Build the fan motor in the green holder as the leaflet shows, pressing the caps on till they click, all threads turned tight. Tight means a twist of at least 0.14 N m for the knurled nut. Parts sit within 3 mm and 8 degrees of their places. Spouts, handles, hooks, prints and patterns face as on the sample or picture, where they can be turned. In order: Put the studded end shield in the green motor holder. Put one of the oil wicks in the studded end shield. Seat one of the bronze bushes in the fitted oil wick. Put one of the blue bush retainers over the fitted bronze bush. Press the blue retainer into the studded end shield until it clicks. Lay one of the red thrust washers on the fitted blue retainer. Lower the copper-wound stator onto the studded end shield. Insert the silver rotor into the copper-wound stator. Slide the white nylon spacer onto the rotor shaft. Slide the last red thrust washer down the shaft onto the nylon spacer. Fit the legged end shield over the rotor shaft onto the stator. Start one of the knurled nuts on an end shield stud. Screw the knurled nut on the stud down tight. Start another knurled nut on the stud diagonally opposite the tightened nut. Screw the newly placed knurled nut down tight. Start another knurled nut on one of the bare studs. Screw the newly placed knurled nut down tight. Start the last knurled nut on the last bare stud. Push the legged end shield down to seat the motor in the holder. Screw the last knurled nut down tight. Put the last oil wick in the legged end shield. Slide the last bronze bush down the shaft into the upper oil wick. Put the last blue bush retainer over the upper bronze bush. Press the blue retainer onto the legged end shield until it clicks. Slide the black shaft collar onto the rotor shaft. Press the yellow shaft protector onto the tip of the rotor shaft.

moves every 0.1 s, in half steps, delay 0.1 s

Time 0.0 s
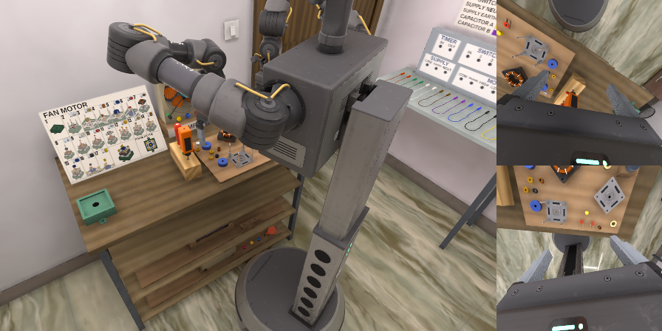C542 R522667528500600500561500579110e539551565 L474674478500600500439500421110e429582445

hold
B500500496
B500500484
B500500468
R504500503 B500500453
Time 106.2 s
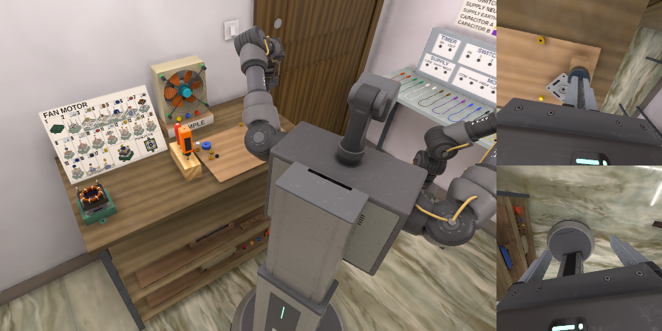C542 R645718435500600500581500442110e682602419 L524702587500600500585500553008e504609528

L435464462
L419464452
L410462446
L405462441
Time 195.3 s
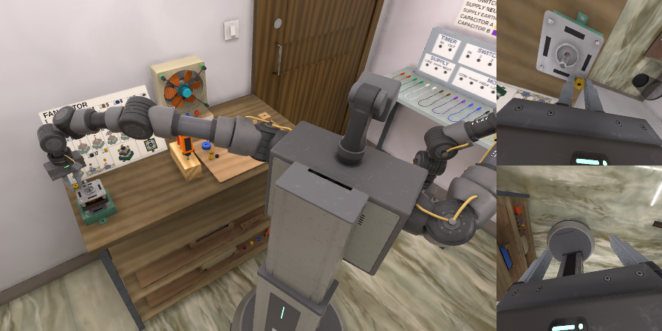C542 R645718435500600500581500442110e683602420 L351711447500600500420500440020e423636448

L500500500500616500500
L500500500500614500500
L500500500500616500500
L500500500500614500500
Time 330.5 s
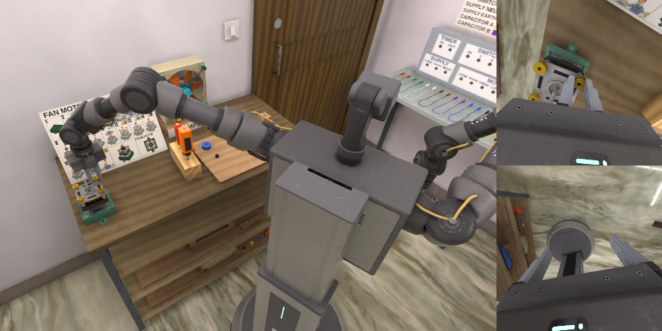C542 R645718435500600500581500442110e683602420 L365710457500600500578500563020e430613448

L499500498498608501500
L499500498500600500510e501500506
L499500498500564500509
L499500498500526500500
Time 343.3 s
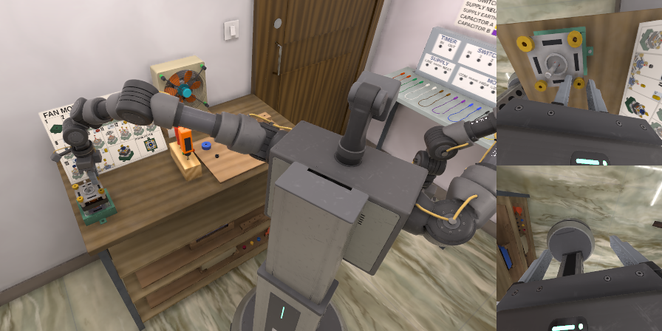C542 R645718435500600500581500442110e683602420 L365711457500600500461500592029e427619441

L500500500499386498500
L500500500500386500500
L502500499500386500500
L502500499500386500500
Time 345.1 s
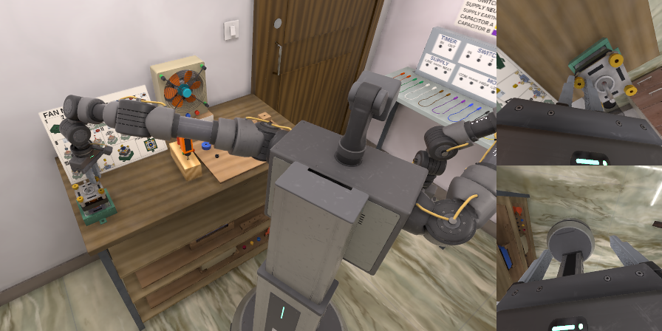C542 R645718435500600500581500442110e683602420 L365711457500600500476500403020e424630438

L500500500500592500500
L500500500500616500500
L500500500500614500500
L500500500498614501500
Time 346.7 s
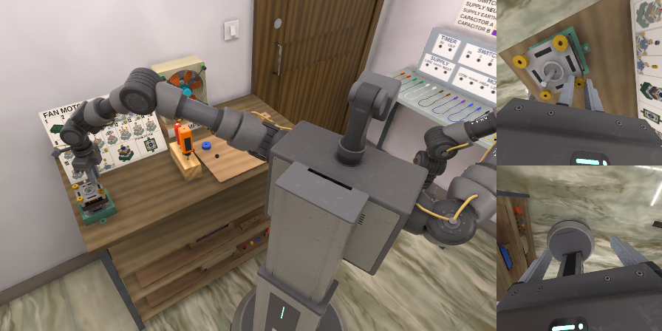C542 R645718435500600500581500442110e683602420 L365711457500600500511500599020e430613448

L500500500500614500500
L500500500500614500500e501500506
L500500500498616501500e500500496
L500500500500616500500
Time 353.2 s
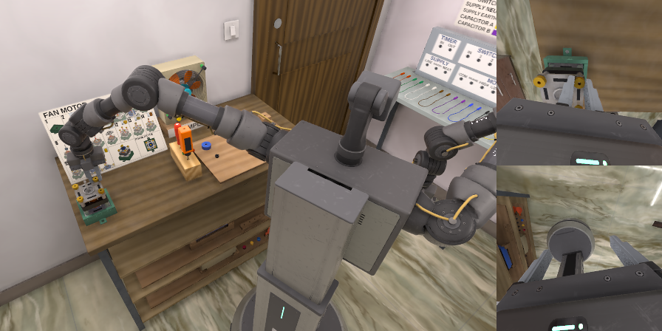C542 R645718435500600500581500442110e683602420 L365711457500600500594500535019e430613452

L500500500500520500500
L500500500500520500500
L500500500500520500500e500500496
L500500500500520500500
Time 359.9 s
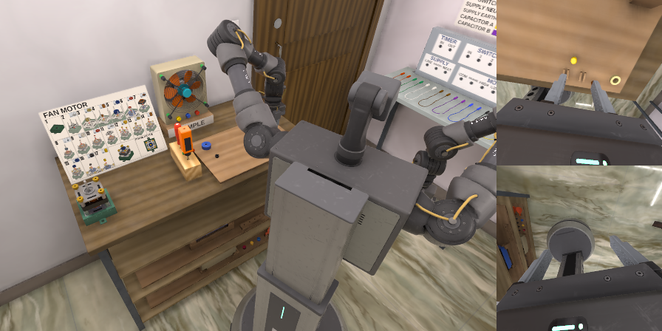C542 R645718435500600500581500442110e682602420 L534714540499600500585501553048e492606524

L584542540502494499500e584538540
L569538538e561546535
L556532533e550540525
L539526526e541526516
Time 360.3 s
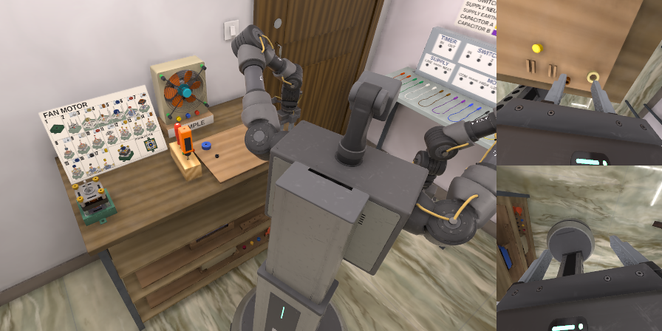C542 R645718435500600500581500442110e683602420 L549722547499600500582501557048e505612530

L523518516e526512508
L512510507
hold
L501500502
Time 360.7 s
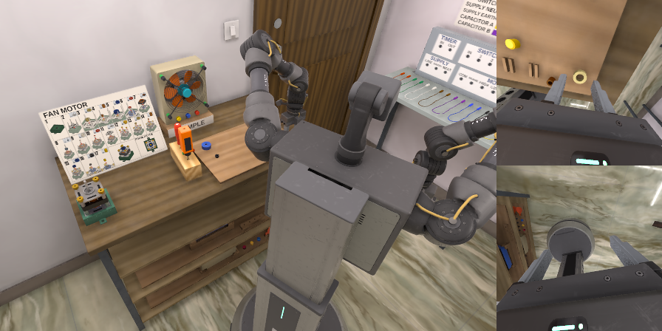C542 R645718435500600500581500442110e683602420 L555727550500600500583500556048e512616532

hold
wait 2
L502510499
L503520496499500498500
L503528496
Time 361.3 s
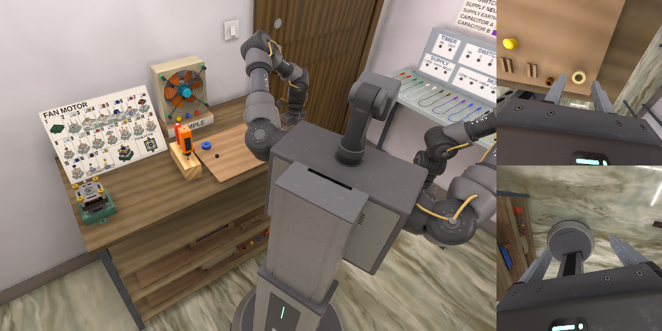C542 R645718435500600500581500442110e683602420 L556728550500600500583500556048e512618532

L502528499
L500524500
L499516498
L499508498
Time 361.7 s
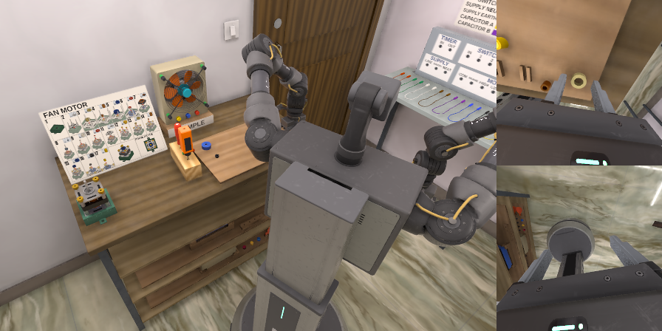C542 R645718435500600500581500442110e683602420 L556733550501600500583500556048e513621534

hold
hold
L500500500500500500475
hold
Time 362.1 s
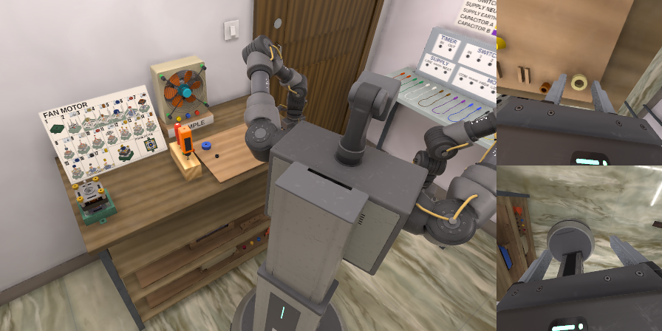C542 R645718435500600500581500442110e683602420 L556734550501600500583499556048e513621534

hold
hold
hold
hold
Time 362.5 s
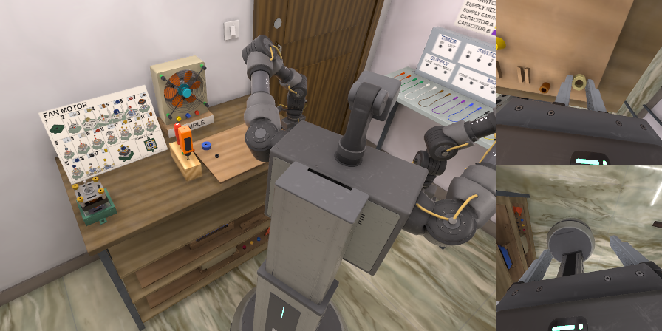C542 R645718435500600500581500442110e683602420 L556734550501600500583499556026e513621534

hold
L500500500500500500497
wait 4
L496490497
L488478494499500503500
L468464489
L447454483
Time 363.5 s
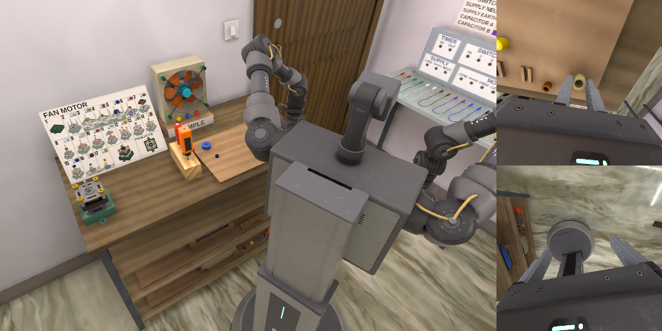C542 R645718435500600500581500442110e683602420 L554731549500600500583501556025e510618533

L427446478
L413440476
L406438475
L406440475
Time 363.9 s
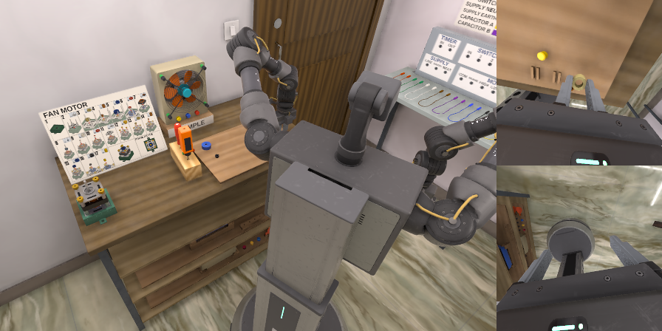C542 R645718435500600500581500442110e683602420 L541721546500600500583500556025e496612528

L405442477
L403444478
L401446479e390506438
L399448480e395516435
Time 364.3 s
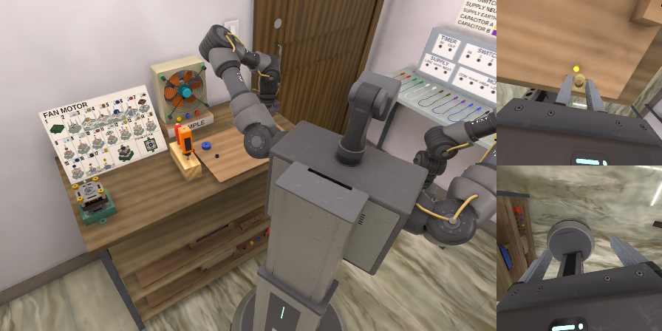C542 R645718435500600500581500442110e683602420 L521709541500600500583500556025e473608516

L397450481e412504427
L398452483e433482421
L398452483e449462413
L396454482e458460414
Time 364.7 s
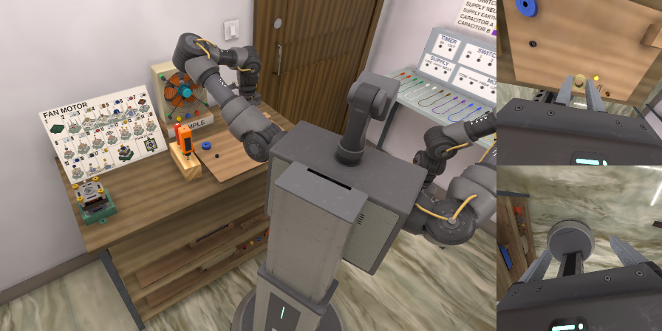C542 R645718435500600500581500442110e683602420 L498698536501600500583500556025e451607497

L391456482e458470414
L390460480e467474418
L390464480e480468421
L389466478e486468425
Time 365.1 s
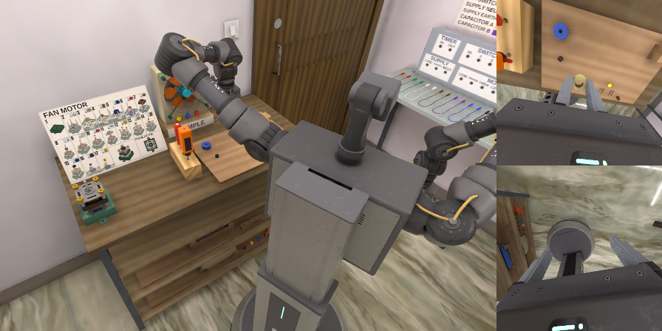C542 R645718435500600500581500442110e683602420 L476690532500600500583500556025e444601480

L390470475e488476433
L391474473e490482438
L390480471
L390484466
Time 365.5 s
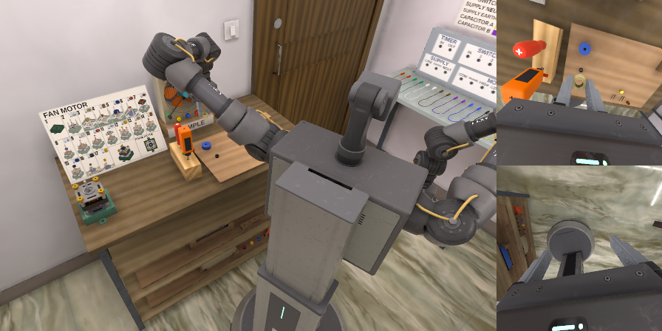C542 R645718435500600500581500442110e683602420 L456684528500600500583500556025e442598469

L392488461
L396492455
L398496449
L399498447
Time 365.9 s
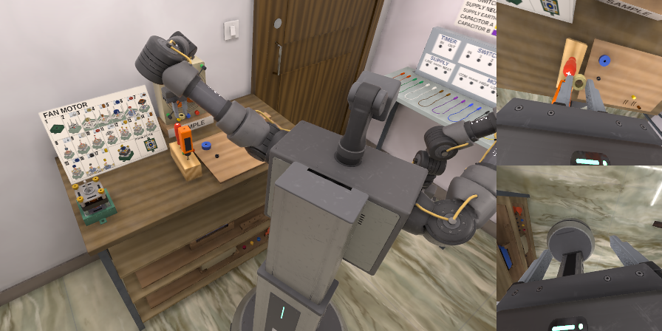C542 R645718435500600500581500442110e683602420 L431682519500600499583500556025e440597457

L405504441
L407506436
L411510430
L415510425
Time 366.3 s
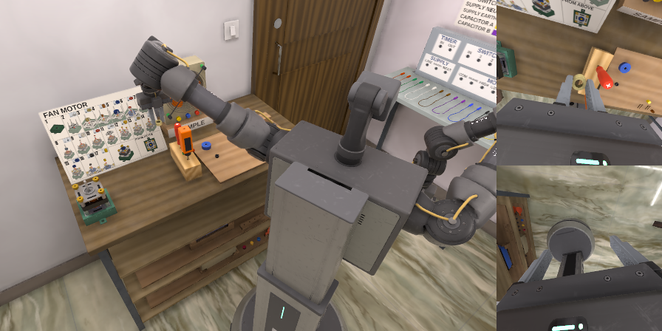C542 R645718435500600500581500442110e683602420 L411683506500600500583500556025e439598450

L420512421
L421514420
L424516417
L428516415
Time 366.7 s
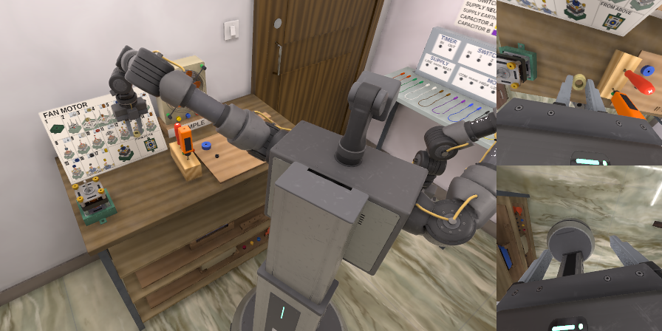C542 R645718435500600500581500442110e683602420 L396685492500600500583500556025e437599446

L431514411
L434514410
L438516408
L437518406
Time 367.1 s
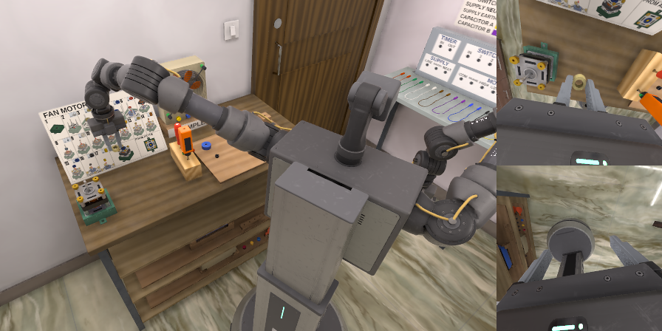C542 R645718435500600500581500442110e683602420 L380689471500600500582500557025e435604440

L440516409
L448516414
L457514425
L467514441
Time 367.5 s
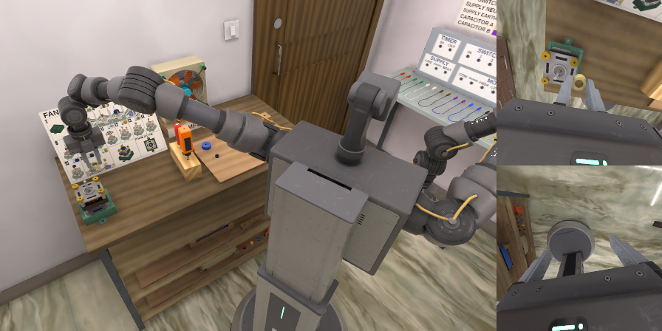C542 R645718435500600500581500442110e683602420 L369692454500600500582500557025e432609438

L478512459
L486514476
L494512487
L498508496
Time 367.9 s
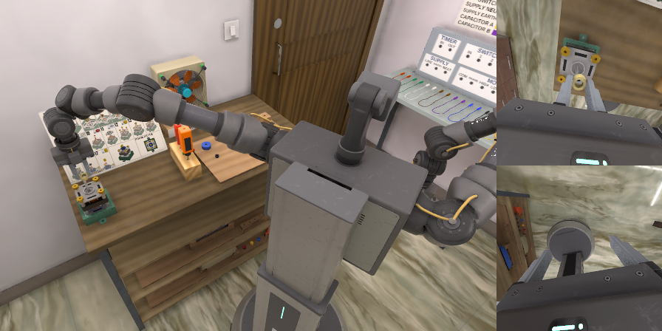C542 R645718435500600500581500442110e683602420 L364695445500600500582500557025e430614437

hold
L500500500
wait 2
L499510503
L497524504
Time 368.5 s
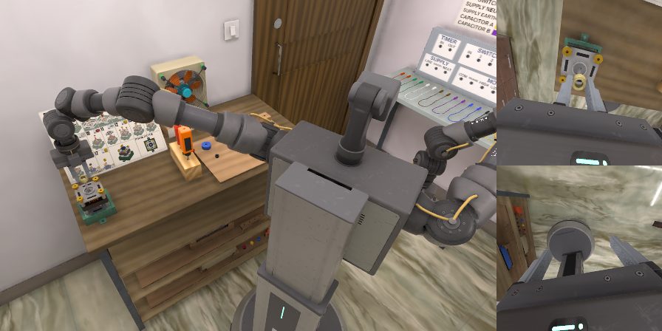C542 R645718435500600500581500442110e683602420 L363696445500600500582500557025e429614437

L497540504
L499548503501502502500
L500544500
L500532500500500500500
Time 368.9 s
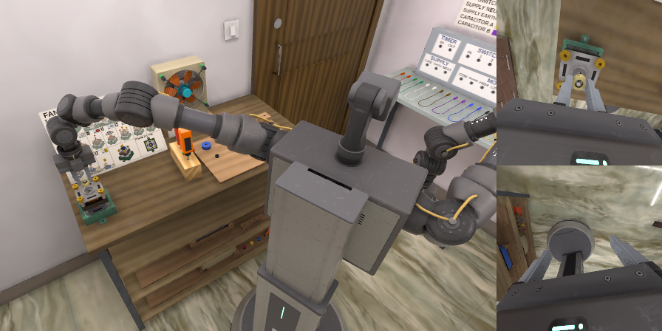C542 R645718435500600500581500442110e683602420 L363704445500600500583500556025e428618436

L500518500
L500510500
hold
hold
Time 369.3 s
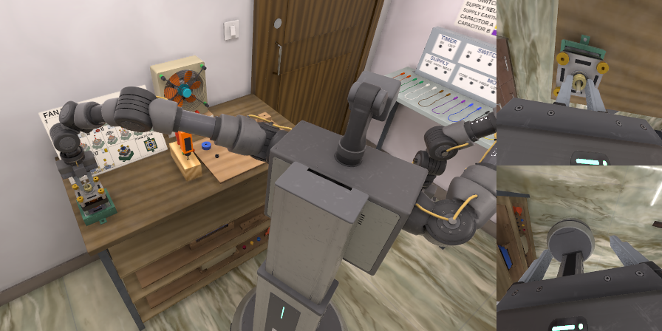C542 R645718435500600500581500442110e683602420 L363708445500600500583500556025e427621435

hold
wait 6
L500502500
hold
L502504499e497510495
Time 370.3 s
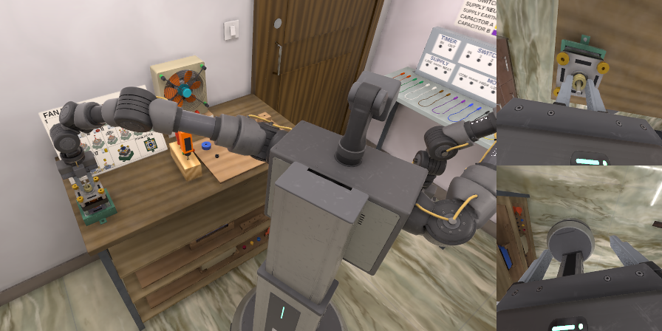C542 R645718435500600500581500442110e683602420 L363709445500600500583500556025e427621435

L502504499e497510495
L500506500502500499500e498506496
L500504500e499502498
L500504500
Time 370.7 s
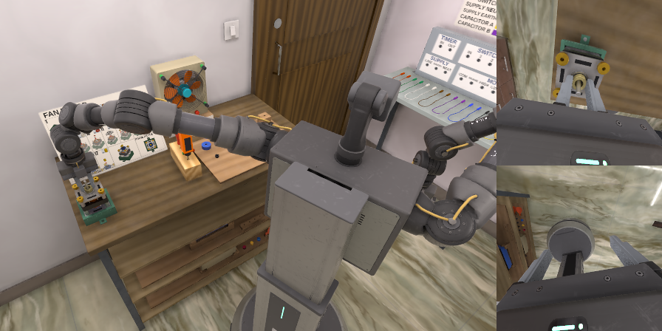C542 R645718435500600500581500442110e683602420 L363710445500600500583500556025e427622435

L500504500
L500508500
L500512500
L500512500
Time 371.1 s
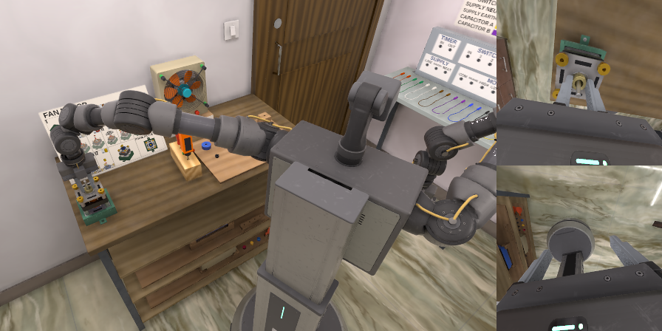C542 R645718435500600500581500442110e683602420 L363710445500600500583500556025e426623434

hold
L500500500
hold
hold
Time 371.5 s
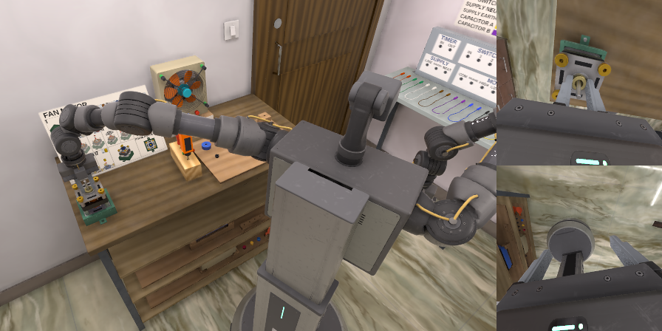C542 R645718435500600500581500442110e683602420 L363711445500600500583500556025e426623434

hold
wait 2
L500500500500500500515
hold
hold
